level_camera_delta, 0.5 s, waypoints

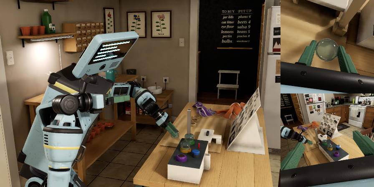R -93 287 1082, 77 7 63, 63 -15 -76, 110. L 183 634 1590, 66 73 -18, -26 1 -97, 48. Base. Camera 703, -1 24 97, 100 2 0

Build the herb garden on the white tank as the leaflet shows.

R500500500 L493397351499531500496 B500500500
